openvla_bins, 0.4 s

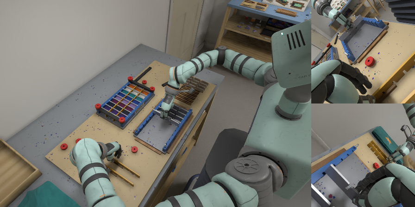R 48 59 909, -5 67 74, -53 61 -59, 0, tips 13 34 105, 20 47 105, 6 46 105. L -163 218 779, -5 67 74, -54 60 -59, 11, tips 12 -27 105, 20 -51 105, 6 -51 105. Base. Camera 784, 5 -68 -73

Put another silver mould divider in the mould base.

127 131 132 124 121 130 0 128 128 128 128 128 128 128 128 128 128 128 128 128 128 128 36 128 128 128 128 128 128 128 128 128 128 128 128
